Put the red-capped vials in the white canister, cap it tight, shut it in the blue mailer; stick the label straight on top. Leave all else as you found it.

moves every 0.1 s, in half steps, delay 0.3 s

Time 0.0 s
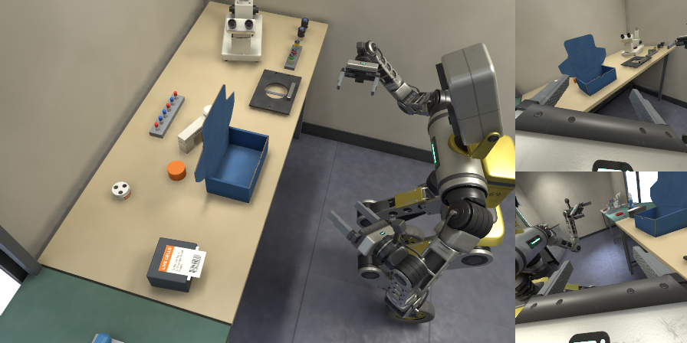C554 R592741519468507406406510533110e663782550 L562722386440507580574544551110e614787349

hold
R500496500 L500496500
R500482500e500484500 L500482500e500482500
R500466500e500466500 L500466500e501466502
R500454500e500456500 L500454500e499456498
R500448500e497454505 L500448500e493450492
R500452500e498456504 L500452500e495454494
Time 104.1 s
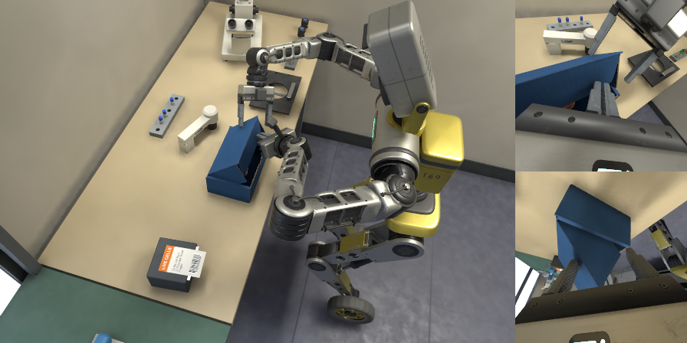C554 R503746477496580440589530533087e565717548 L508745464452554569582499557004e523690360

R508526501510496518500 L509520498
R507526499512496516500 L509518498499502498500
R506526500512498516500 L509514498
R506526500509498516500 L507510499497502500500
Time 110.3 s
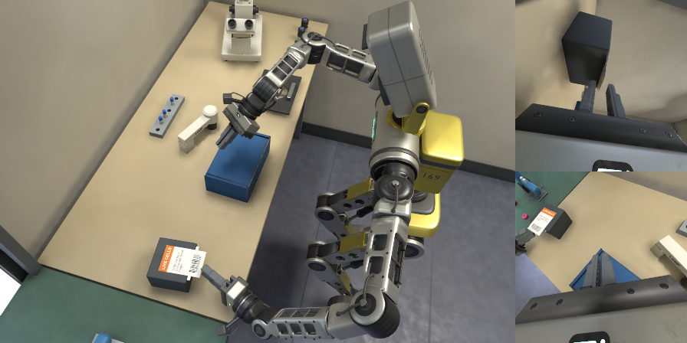C554 R477731442440571463448500585005e548700523 L469758358423500564500400500020e565712316

L500500500
L500500500500500500480
hold
L500500500
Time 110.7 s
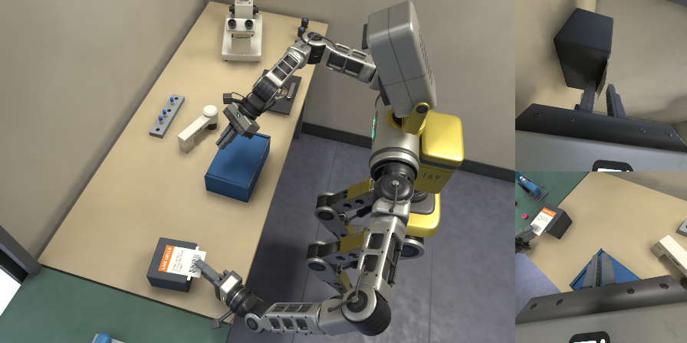C554 R477731442440571463448500585005e548700523 L466758361423500564500400500020e564712317

hold
hold
hold
R508504527 L511488498
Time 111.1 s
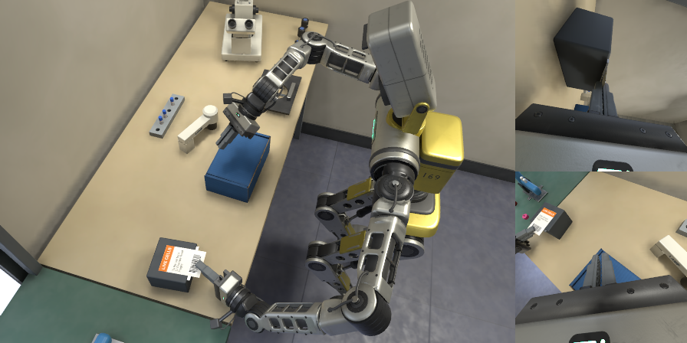C554 R477731442440571463448500585005e548700523 L466758361423500564500400500000e563712317

R516508555 L521474497
R522508568 L530464495
R520508560 L529462496
R512506535 L533462495
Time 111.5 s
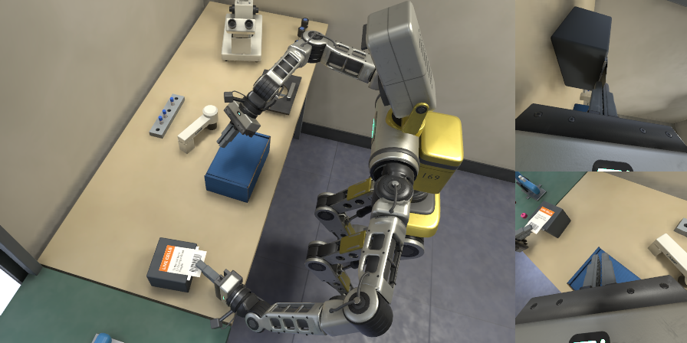C554 R478732448440571463448500585005e550701529 L468755360423500564500400500000e567711315

R505502512 L540456497
L541446520502502499500e566496493
L536440551500504497500e551500495
L514454586e513504499
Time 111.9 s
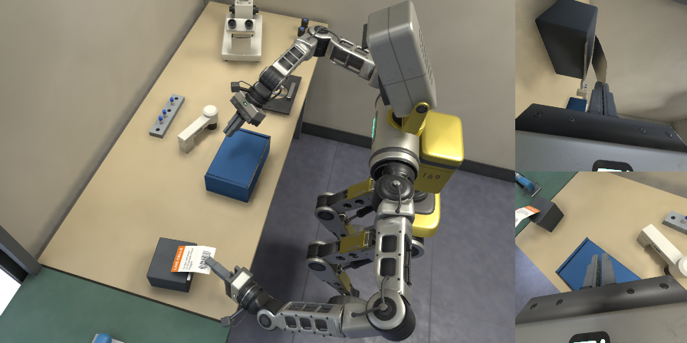C554 R482733456440571463447500585005e554703536 L474748359423500563500400500000e575710313

L492476607500506497500e469510503
L488492608
L494496600499506498500
L500498595499506498500
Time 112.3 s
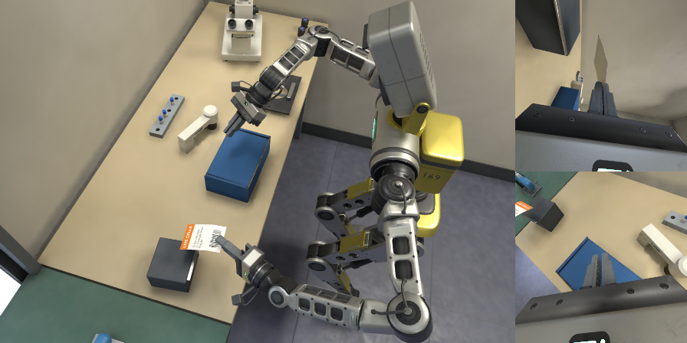C554 R482733456440571463447500585005e555703536 L479737376425502566498400500000e582711312

L505502591500504497500
L509504587500504497500
L518504593499504498500
L528506608499504498500
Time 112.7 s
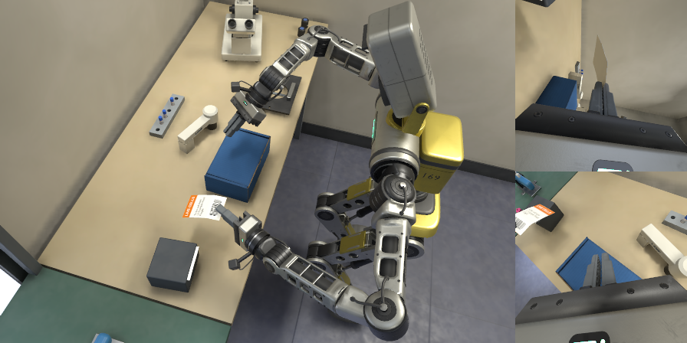C554 R482733456440571463448500585005e554703536 L479736397427503569496400501000e570711314

L536508615499504496500
Re500502500 L545510612499504496500e409486550
L550508610499504498500e405484561
L555504609499506498500e405486574
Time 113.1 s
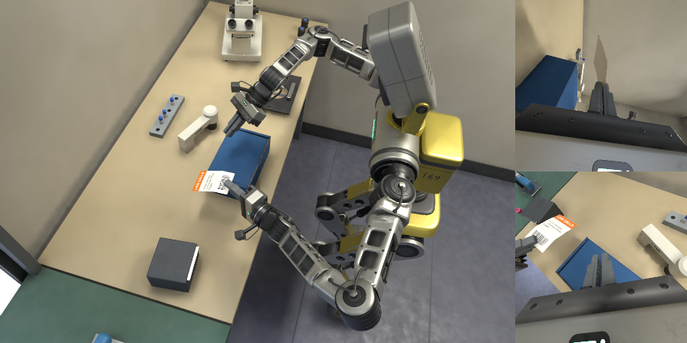C554 R482733456440571463448500585005e554703536 L486737420430505571494400501000e554709321

L551504599499506496500
L540500582
L523500554499502498500
L510500523
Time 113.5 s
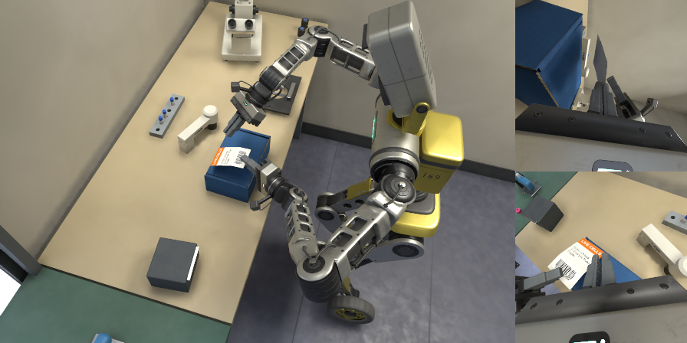C554 R482733456440571463448500585005e554703536 L497739443433507574492400502000e534706337

hold
hold
hold
hold
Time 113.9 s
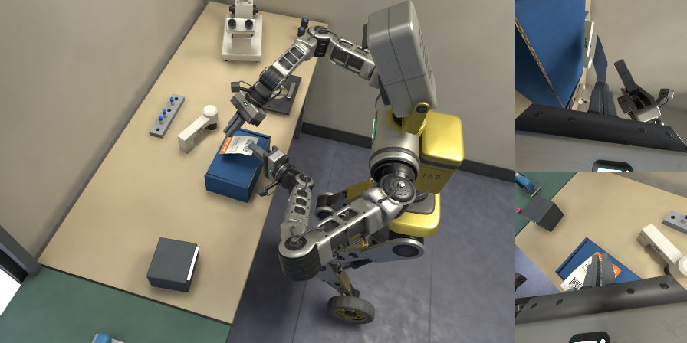C554 R482733456440571463447500585005e554703536 L501739451434508574492400503000e529707344

hold
L499498498
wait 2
R500504500 L500504500
R500520500 L501520502
R501538502 L501538502500502500500
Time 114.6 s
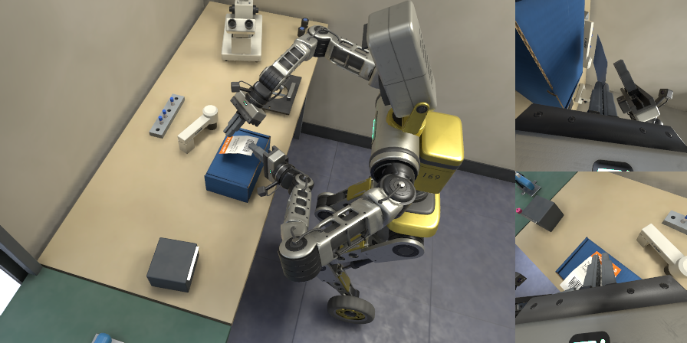C554 R482733456440571463447500585005e554703536 L500738450434508574492400503000e529706343

R500546503e502516506 L501546502e492522512
R500548503 L501544502
R501548502 L501534502
R501548502 L501526502
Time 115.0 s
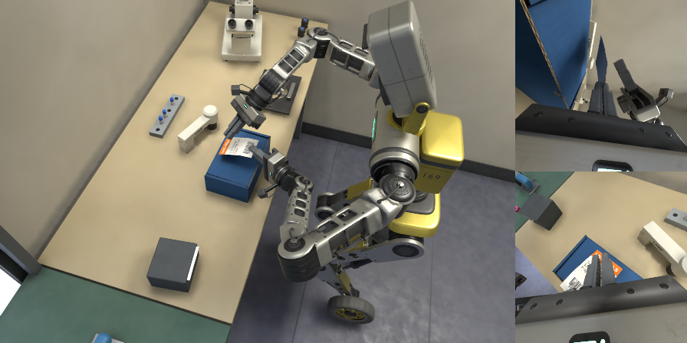C554 R482738457440571463448500585005e555706537 L501744451434508575492400503000e528710345

R501542502 L500514500
R501536502
R500528500
R500520500
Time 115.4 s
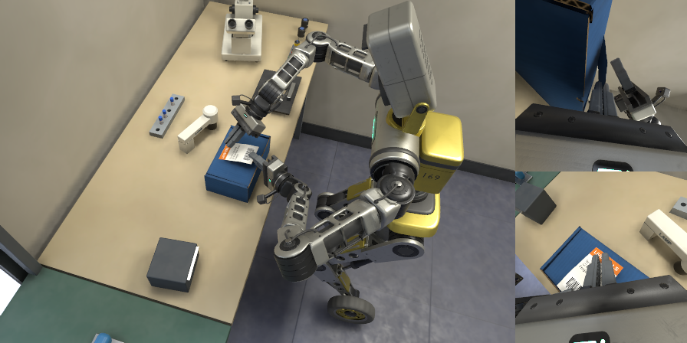C554 R482747457440571463448500585005e555710537 L501751451434508575492400503000e527713346

R502512499 L500500500
R500508500500502500500
hold
hold
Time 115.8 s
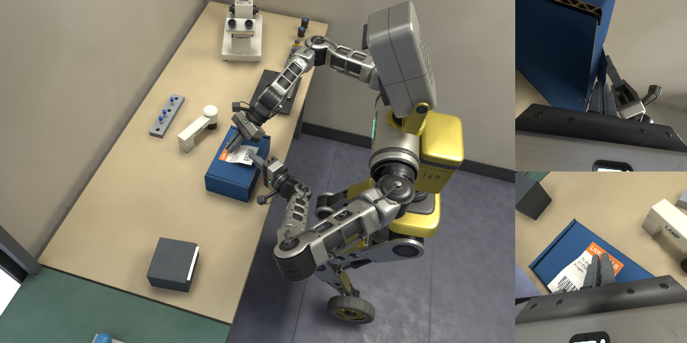C554 R482753457440571463447500585005e555714537 L501751451434508575492400503000e527714346

L500496500500500500510
L503492500500500500509
L519492494
L535494488
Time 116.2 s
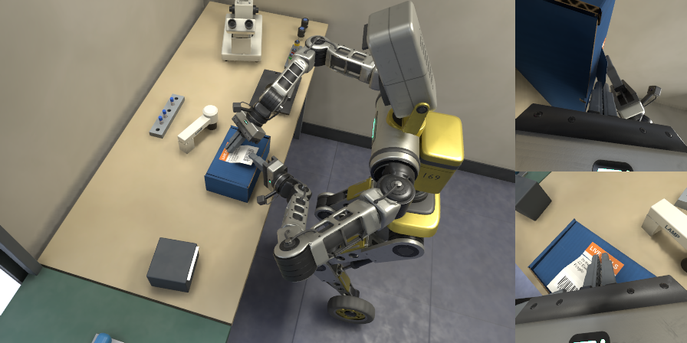C554 R482754457439570463448500586005e555714537 L501751451434508575492400503000e527714346

L541496483
R500506500 L534496481500500500510
R500498500 L495488470e537506454
R504490499 L459478456500500500516e554492437
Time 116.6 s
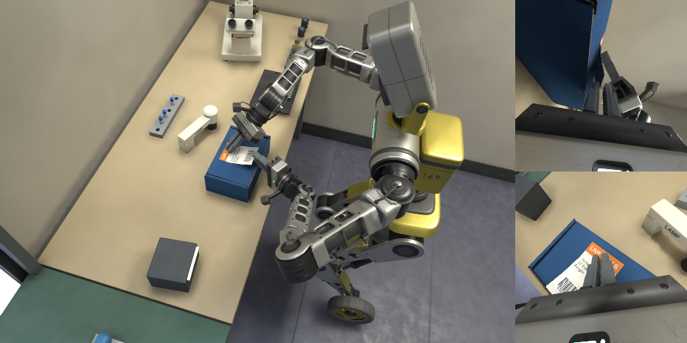C554 R482754457439570463448500586005e555714537 L506749449434508575492400503008e529714343

R525486492 L455472430
R544490486 L469470413
R542502487 L486474417
R529512491 L493482437
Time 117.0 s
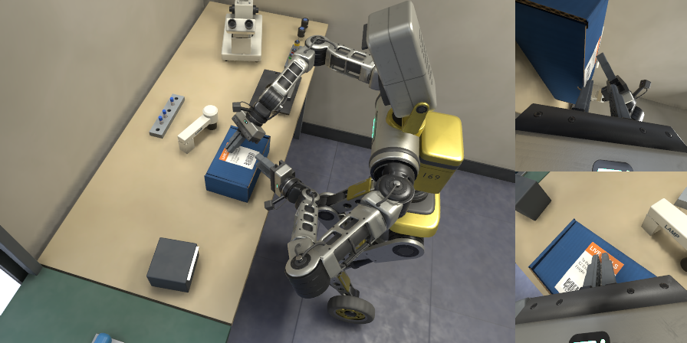C554 R482753457440571463448500586005e555713537 L505747443434508575492400503030e536714335

R515518495 L497492466
R506516498
hold
hold
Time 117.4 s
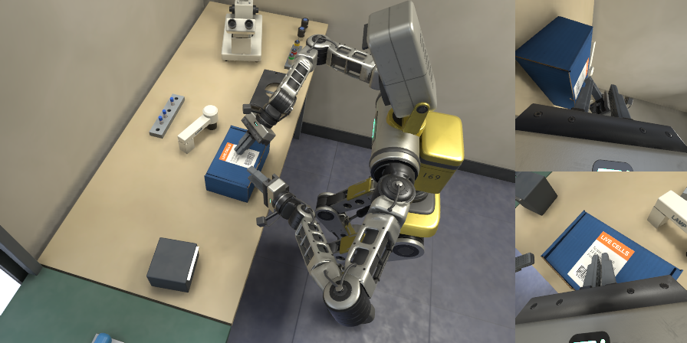C554 R491753454440571463448500586005e556714539 L500741425434508575492400503030e557711319

R500498500e497492497
R504490499e500484503
R523486490
R544492486 L500498500
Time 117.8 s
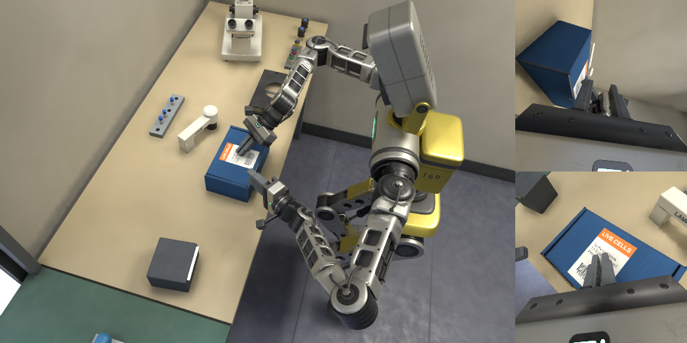C554 R491754454439570463448500586005e556714539 L500741425434508575492400503030e557711319

R542502487
R529512491
R516516494
R506514498
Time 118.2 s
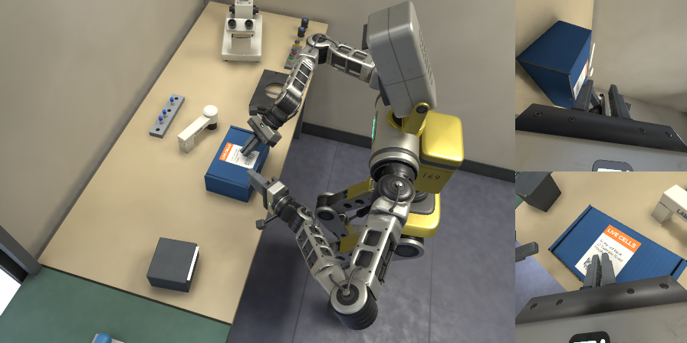C554 R497752452440571463448500586005e557713539 L500741425434508575492400503030e557711319

R500510500
R500508500
hold
hold
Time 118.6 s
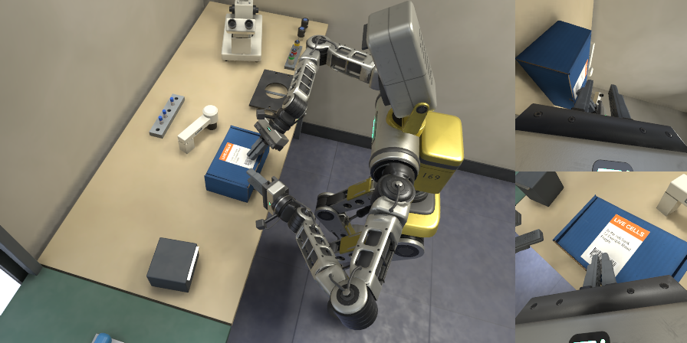C554 R500754451439570463448500586005e557715539 L500741425434508575492400503030e557711319

R500494500
R500478500502500499503
R501454504
R506440510500498500516e506458513
R518434532
